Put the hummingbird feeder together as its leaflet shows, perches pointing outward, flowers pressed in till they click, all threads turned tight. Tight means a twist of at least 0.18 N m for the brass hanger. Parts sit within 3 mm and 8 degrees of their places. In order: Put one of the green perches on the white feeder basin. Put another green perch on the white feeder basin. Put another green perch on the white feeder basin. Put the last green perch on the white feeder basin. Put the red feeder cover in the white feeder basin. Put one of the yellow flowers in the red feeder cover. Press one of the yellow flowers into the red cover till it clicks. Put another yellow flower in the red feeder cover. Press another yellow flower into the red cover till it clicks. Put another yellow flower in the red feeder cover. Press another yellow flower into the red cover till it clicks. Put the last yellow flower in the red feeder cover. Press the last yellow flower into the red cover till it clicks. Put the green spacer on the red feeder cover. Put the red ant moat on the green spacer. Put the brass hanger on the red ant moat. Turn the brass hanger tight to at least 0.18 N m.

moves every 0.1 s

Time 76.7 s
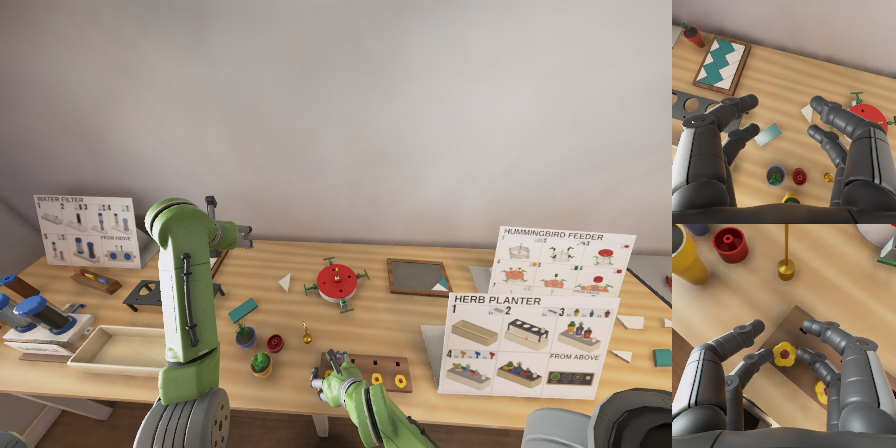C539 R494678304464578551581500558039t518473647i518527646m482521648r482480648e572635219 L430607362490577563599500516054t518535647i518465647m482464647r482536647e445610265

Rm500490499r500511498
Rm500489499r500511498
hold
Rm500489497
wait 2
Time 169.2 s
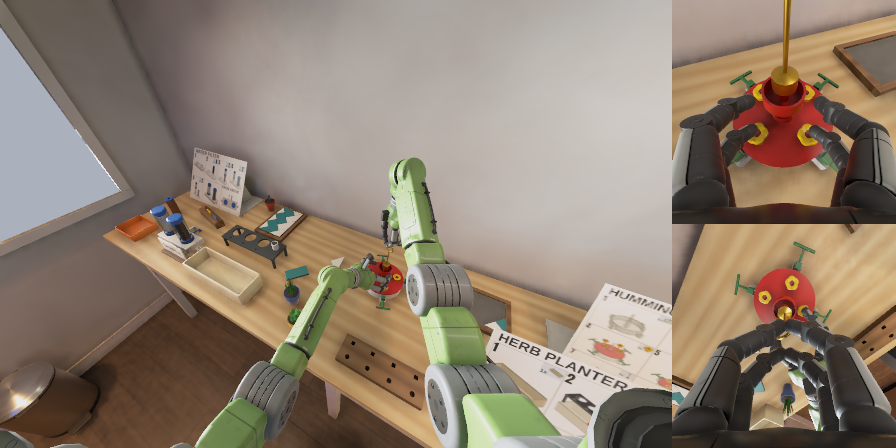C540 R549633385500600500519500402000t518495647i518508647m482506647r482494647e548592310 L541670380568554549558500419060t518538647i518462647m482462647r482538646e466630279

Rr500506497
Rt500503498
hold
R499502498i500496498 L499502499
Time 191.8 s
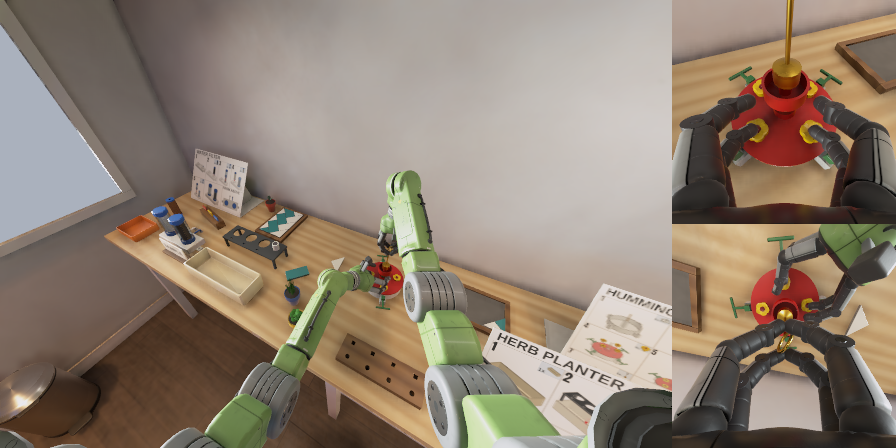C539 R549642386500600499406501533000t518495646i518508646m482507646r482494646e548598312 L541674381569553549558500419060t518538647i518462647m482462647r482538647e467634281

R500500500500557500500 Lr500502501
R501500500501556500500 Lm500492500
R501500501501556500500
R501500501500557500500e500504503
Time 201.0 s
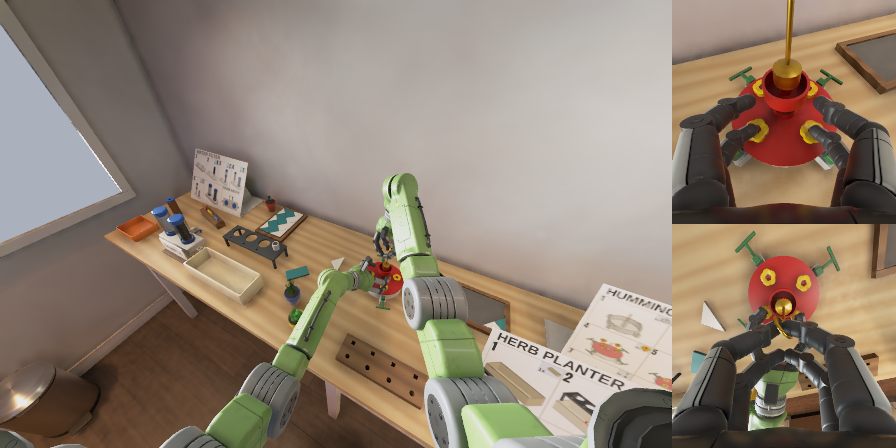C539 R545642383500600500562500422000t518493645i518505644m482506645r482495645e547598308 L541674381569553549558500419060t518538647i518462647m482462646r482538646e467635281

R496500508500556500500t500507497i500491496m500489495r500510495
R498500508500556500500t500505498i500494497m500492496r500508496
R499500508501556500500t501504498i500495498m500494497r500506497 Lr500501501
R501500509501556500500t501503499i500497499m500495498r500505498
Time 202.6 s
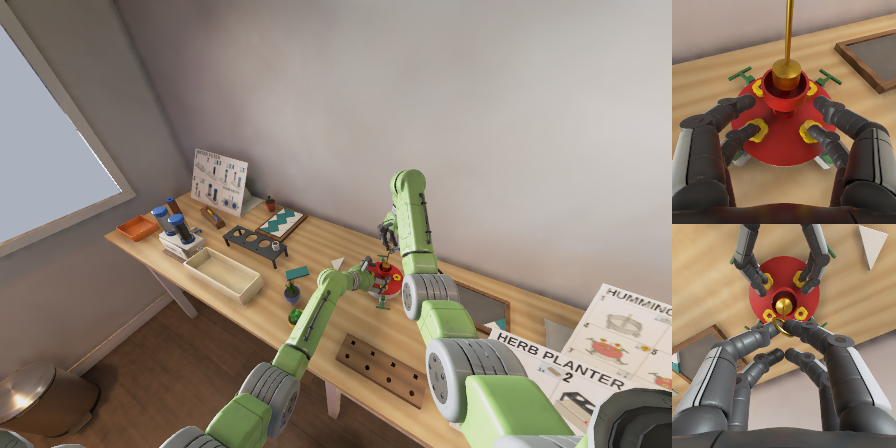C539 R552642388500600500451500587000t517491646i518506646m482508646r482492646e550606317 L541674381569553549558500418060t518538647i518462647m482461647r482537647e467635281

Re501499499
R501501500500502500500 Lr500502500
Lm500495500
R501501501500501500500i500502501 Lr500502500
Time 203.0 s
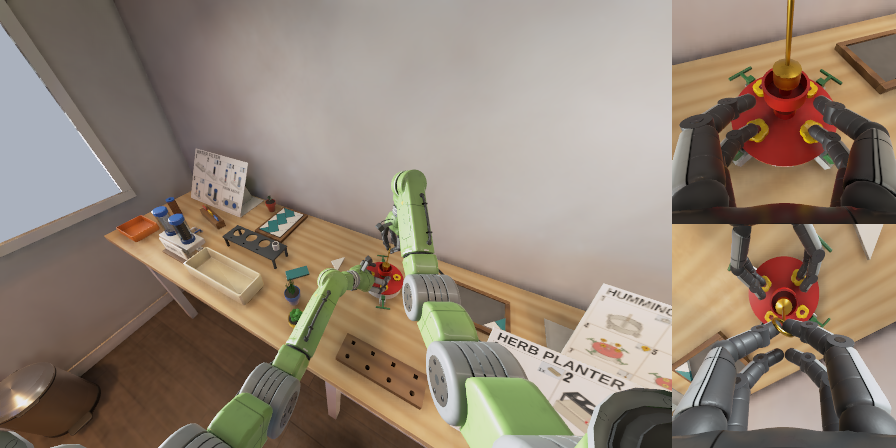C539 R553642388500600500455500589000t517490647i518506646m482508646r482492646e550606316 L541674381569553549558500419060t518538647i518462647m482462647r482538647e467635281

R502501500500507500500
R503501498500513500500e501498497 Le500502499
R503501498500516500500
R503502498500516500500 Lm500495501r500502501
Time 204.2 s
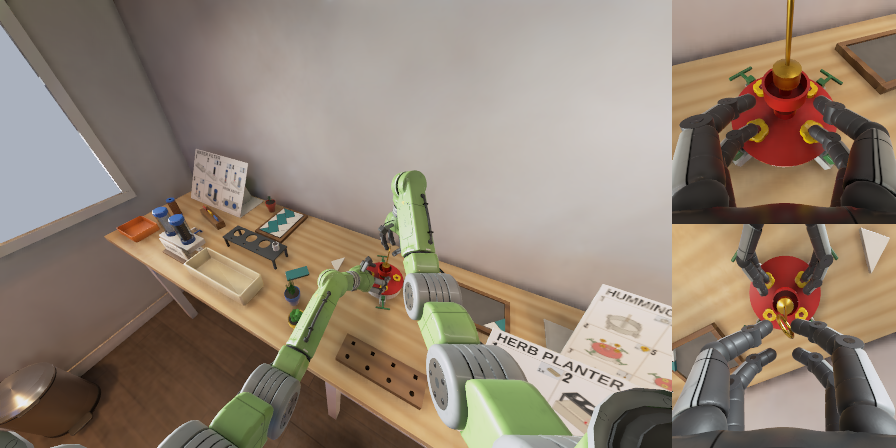C539 R553643389500600499437500577026t518477647i518520647m482521647r482479647e550605316 L541674381569553549558500419060t518538647i518462647m482462647r482538646e467636280

R495501505500459500500i500518501
R495499503500462500500e497484499 L499510498e500502500
R497496501500474500500i500503500 L499501498
R498489501501486500500 L498490498500500500500
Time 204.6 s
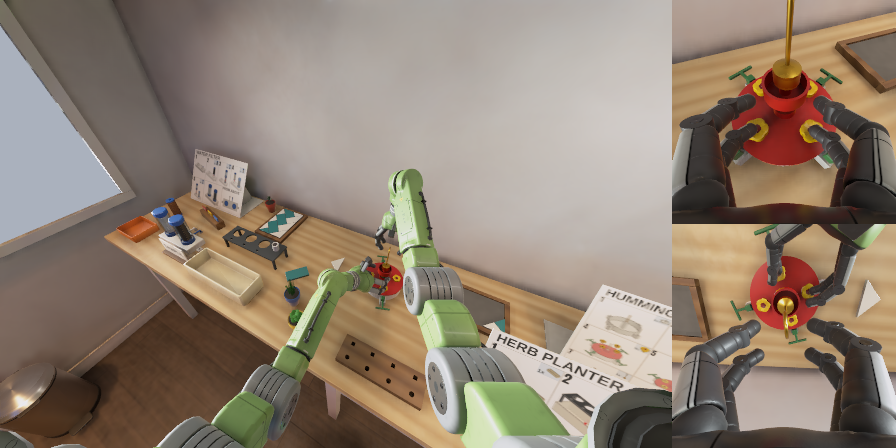C540 R551643390500600499408500540048t518468647i518532647m482532647r482468647e549600315 L541674380569554549558500419060t518538647i518462647m482459647r482539647e466637280

R499475500500493500500 L494479496
R498464498500496500500 L491473493m500502500r500499500
R498473496 L492482492m500504499
Lr500498499
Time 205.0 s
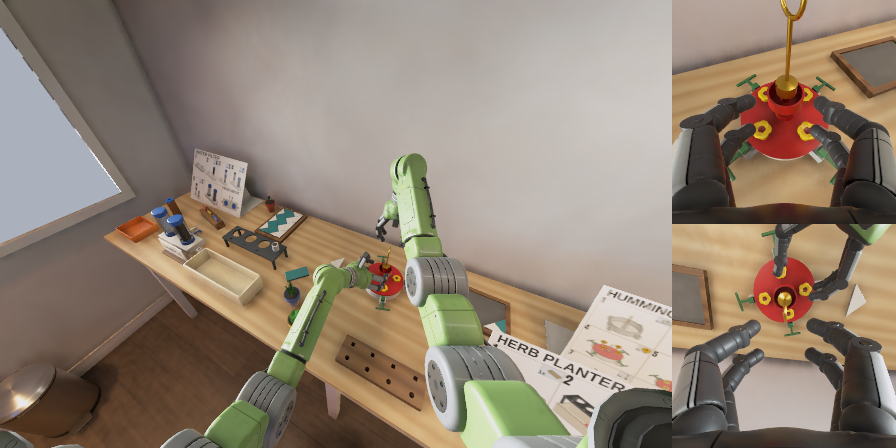C540 R551632389500600500406500535047t518468647i518532647m482532647r482468647e549593316 L538666378569553549558500419060t518538647i518462647m482460647r482539647e464638276

hold
R500500500 Lm500501500
R500500500 Lm500501500
hold
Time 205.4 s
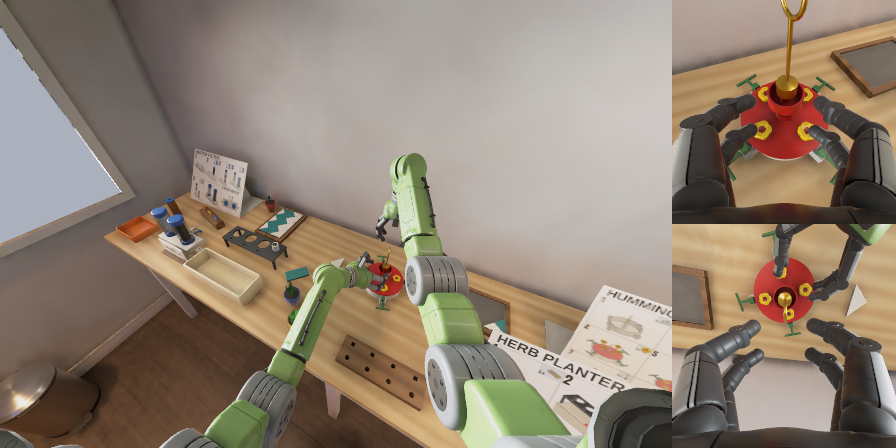C540 R550632390500600499406500535047t518468647i518532647m482532647r482468647e549592316 L538667378569553549558500419060t518538647i518462647m482462646r482538646e464638276

hold
R499498496
R498498495
hold
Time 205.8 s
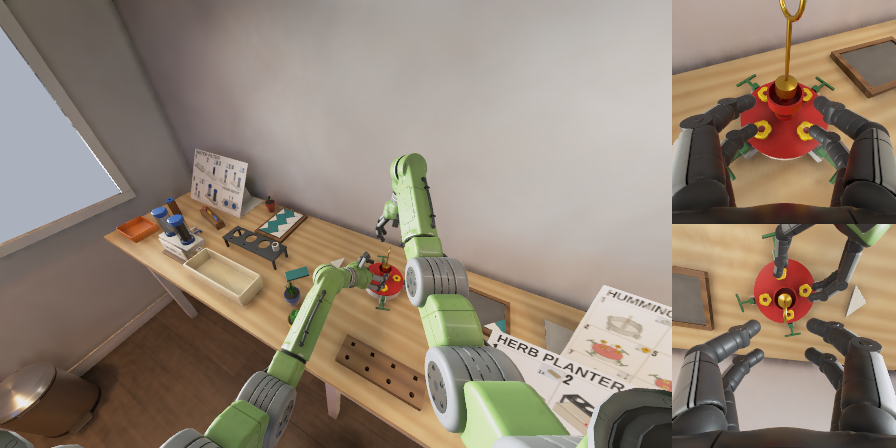C540 R550632389500600500406500535047t518468647i518532647m482532647r482468647e549593316 L538666378569553549558500419060t518538647i518462647m482462646r482538646e464638277

hold
hold
R501494493504498499500 L494495495t500495500i500505500m500505500r500495500
R503489486509496498500e500511479 L488490490e497502497
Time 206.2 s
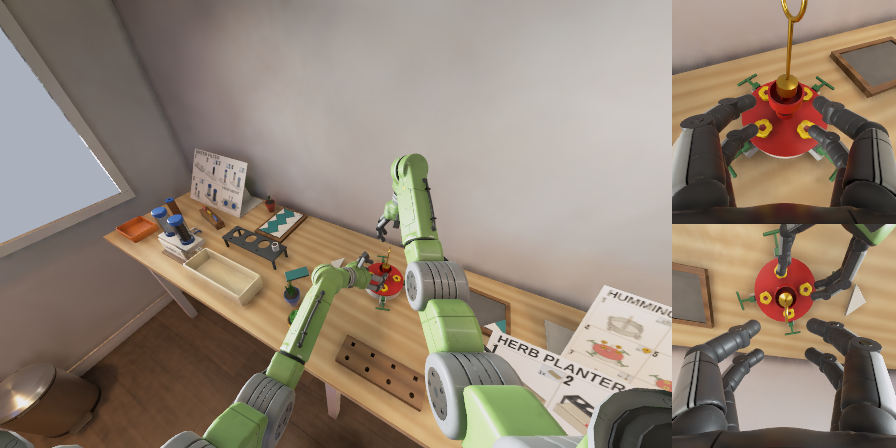C540 R551631387501600504406499534047t518468647i518532647m482532647r482468647e548594313 L536665377569554549558500419056t518536647i518464647m482464647r482536646e464638275

R506481477515495497500e500519465 L481486486500498500500t500495500i500505500m500505500r500495500e496502496
R508474469520493495500e501526455 L475483485500496500500t500496499i500505499m500505499r500495499e490507487
R510470464524491494500e501532450 L470481487499494500500t500489498i500515497m500515497r500485497e490507487
R511468463526491494500 L467480490498491501500t500499500i500501500m500501500r500500501e490504488
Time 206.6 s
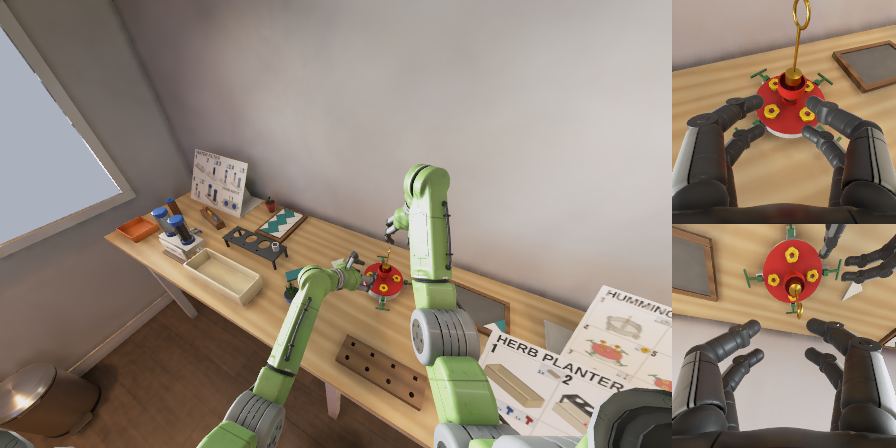C540 R555620376506593536402498522047t518468647i518532647m482532647r482468647e549606295 L525658373565554553564499423037t518527646i518474645m482474645r482526645e459642269

R511469466525491494500 L461478492497488501500t500502501i500497501r500503501e491501488
R510474471521492495500 L457477493496487501500e491500489
R508481478516494496500 L455476494495486502500e492498491
R504488486510496497500 L455476494495485502500e493497493
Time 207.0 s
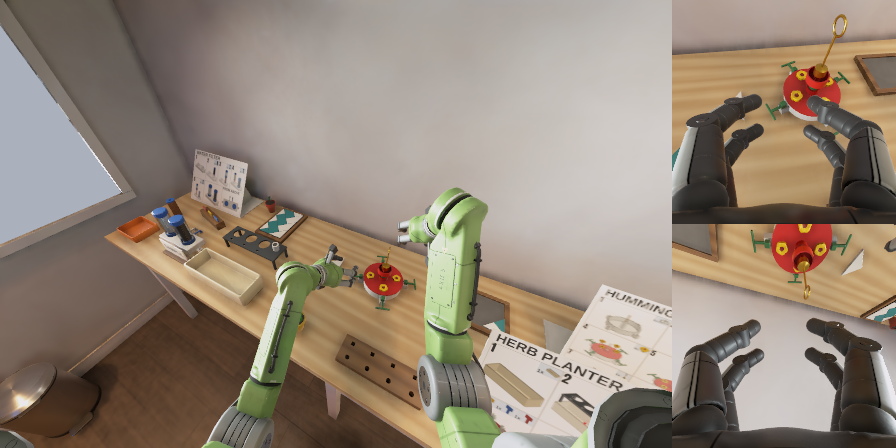C539 R559609366507578562401500511047t518468647i518532647m482532647r482468647e550618279 L507648371552559561578497437047t518532647i518469647m482469646r482531647e455642264

R502494493505498499500e500506494 L454476493496485502500e493495493
Re500502498 L454475492496485502500e496497496
L454475492496485502500
L454476493495485502500
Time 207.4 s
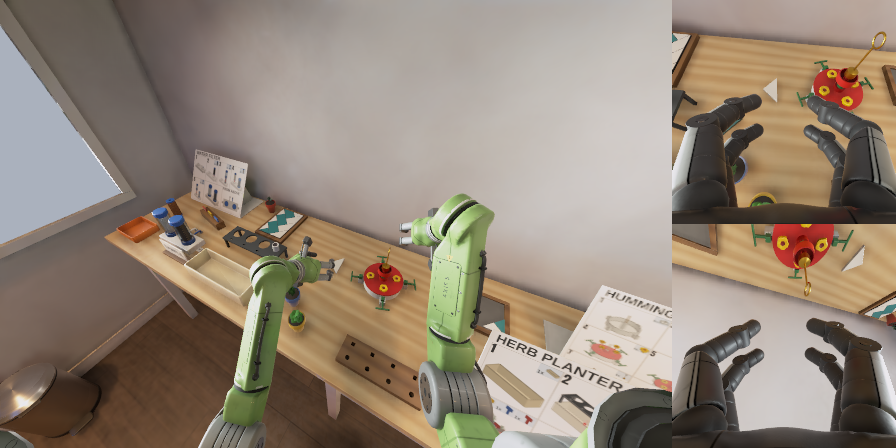C540 R559609365507577564401500510047t518468647i518532647m482532647r482468647e550620276 L486639368537564568590495456047t518532647i518468647m482468646r482532647e452641261

L454475493495485502500
L454474493496485502500
L454475492496485502500
L455475492496485502500
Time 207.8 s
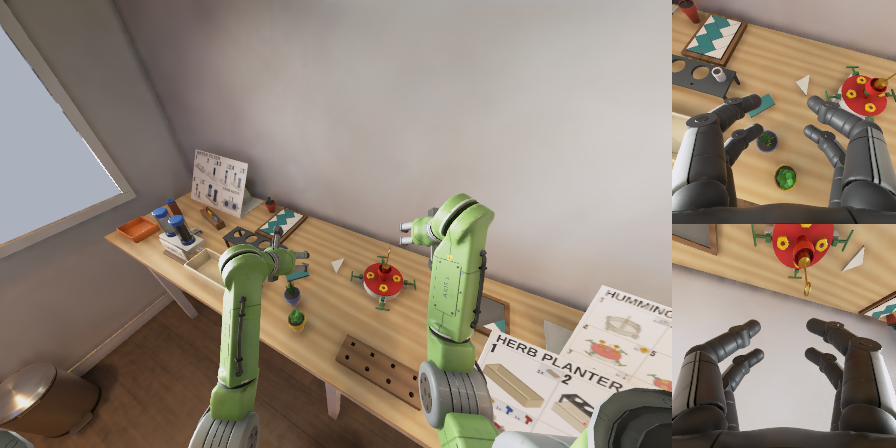C539 R559609365507577564401500510047t518468647i518532647m482532647r482468647e550620276 L466628365520568570597495476047t518532647i518468647m482468646r482532647e450637263

L454475493495484502500
L454474493495484502500
L455475493496485502500
L455475493496485502500
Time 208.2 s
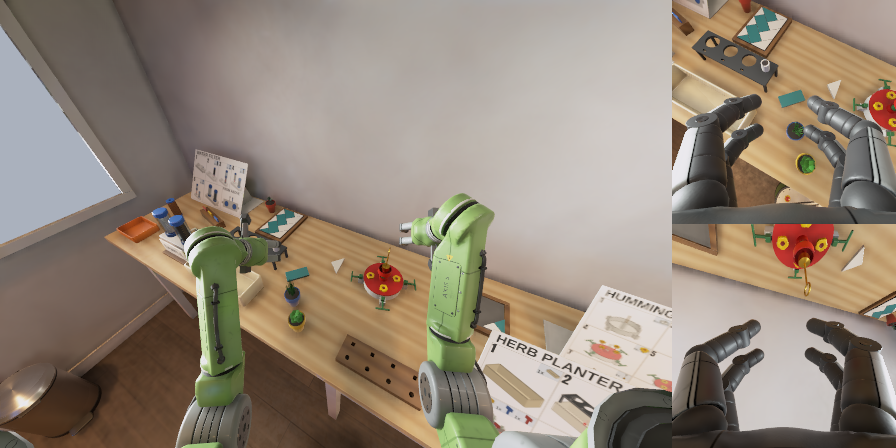C540 R559609365507577564401500510047t518468647i518532647m482532647r482468647e550620276 L446618363503573568600497499047t518532647i518468647m482468646r482532647e447630268

L457476493496486502500
L462478494496487502500
L471483495497490502500
L481489496498494501500
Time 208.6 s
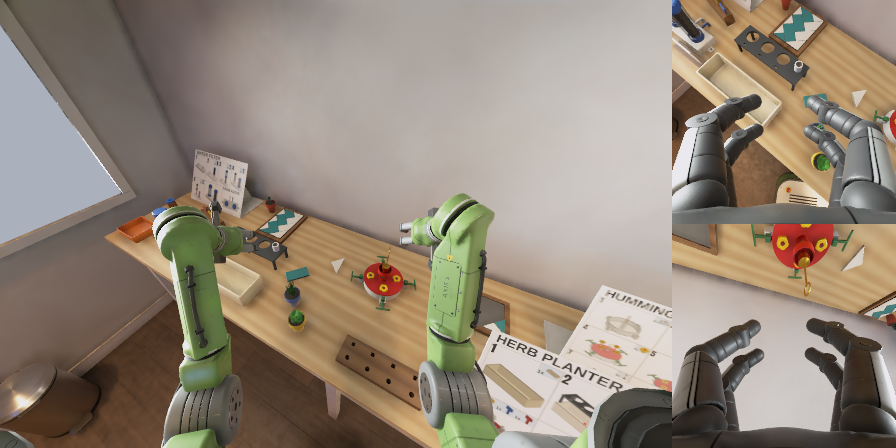C539 R559609365507577564401500510047t518468647i518532647m482532647r482468647e550620276 L431610361491576564599499515047t518532647i518468647m482468646r482532647e444622273

L491494498499497501500
R500499498
hold
hold
hold
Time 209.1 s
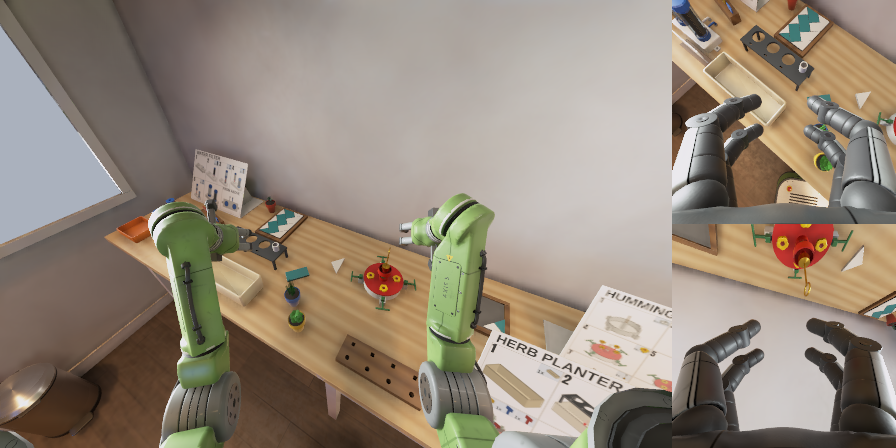C539 R559609365507577564401500510047t518468647i518532647m482532647r482468647e550620276 L430609361489577563599500517047t518532647i518468647m482468646r482532647e443621274

hold
R501500500
R501501500 L501500499
hold
R500499499
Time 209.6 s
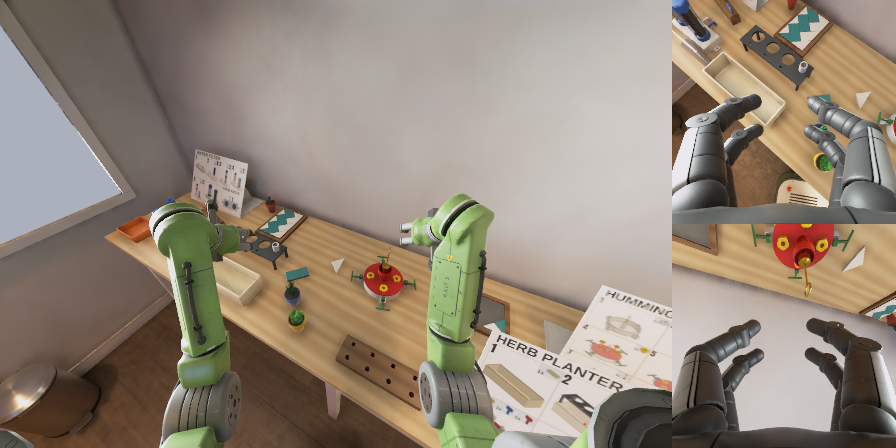C540 R559609365507577564401500510047t518468647i518532647m482532647r482468647e550620276 L430609361489577563599500517047t518532647i518468647m482468646r482532647e444621274

hold
hold
hold
hold
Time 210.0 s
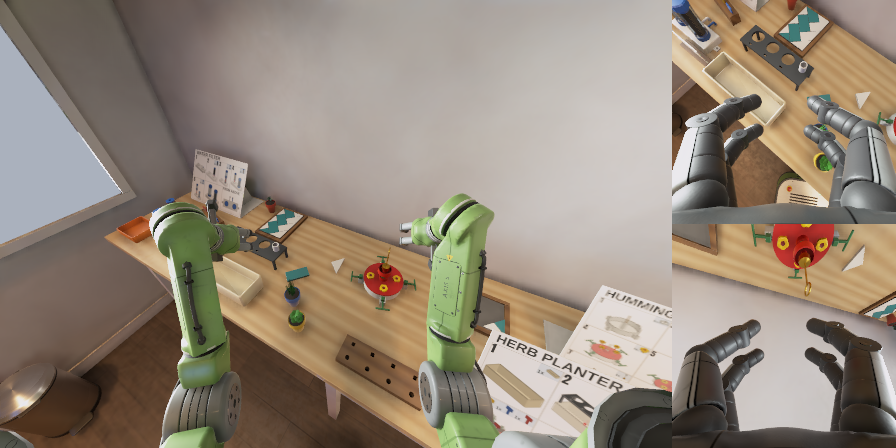C539 R559609365507577564401500510047t518468647i518532647m482532647r482468647e550620276 L430609361489577563599500517047t518532647i518468647m482468646r482532647e444621274

hold
hold
hold
hold
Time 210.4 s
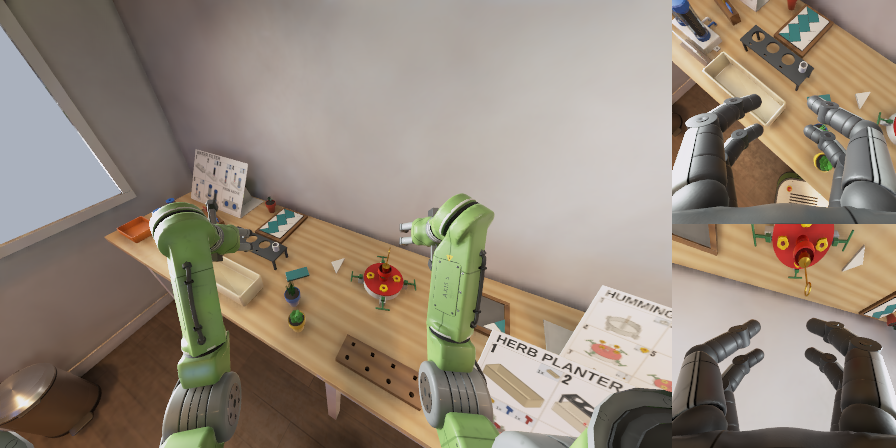C540 R559609365507577564401500510047t518468647i518532647m482532647r482468647e550620276 L430609361489577563599500517047t518532647i518468647m482468646r482532647e444621274

done
